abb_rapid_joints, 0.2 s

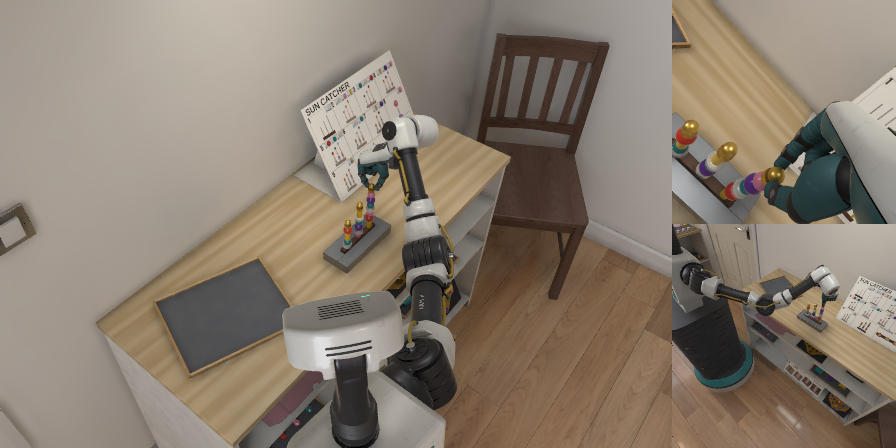R joints 66 53 58 57 -97 -39, 526 -607 994, 0 1 -100, 95 32 0, 4, tips 15 32 124, 16 59 126, 7 44 65, -10 41 58, -21 40 53. Torso joints 257. Base. Camera -227 303 2063, 48 -50 -72, -72 -70 0
MoveAbsJ [65.5,53.2,57.9,57.4,-97.3,-39.3], vmax, fine, tool0;
g_MoveTo 3.9;
Set_thumb [15.4,32.4,124.3];
Set_index [15.7,58.7,125.6];
Set_middle [6.8,44.0,65.4];
Set_ring [-9.5,40.8,58.2];
Set_little [-21.1,40.3,52.8];
Set_torso [256.8];
Set_base [0.0,0.0,0.0];

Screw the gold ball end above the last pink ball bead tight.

g_MoveTo 0.0;
Set_thumb [15.5,41.5,121.5];
Set_index [16.9,49.8,122.7];
Set_middle [6.9,45.2,62.7];
Set_ring [-10.5,42.2,56.5];
Set_little [-21.0,41.2,51.2];
Set_base [0.1,0.1,0.0];
